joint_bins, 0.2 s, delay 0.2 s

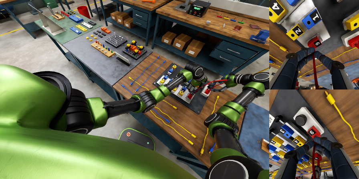R joints 28 43 70 48 -96 134, 671 -414 111, -5 27 -96, -82 -56 -12, 0, tips 0 -8 146, 12 7 147, -12 9 147. L joints -38 44 68 27 -71 164, 575 -273 112, -16 -23 -96, 52 -85 12, 0, tips 0 9 146, 12 -7 147, -12 -8 148. Torso joints 589. Base. Head 22 59. Camera 98 22 718, 47 19 -86, 37 -93 0

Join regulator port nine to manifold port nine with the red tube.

128 127 126 128 130 126 0 128 131 125 128 126 126 128 122 126 128 127 126 128 130 127 0 128 124 126 128 131 126 128 133 127 128 128 128 128 128 128
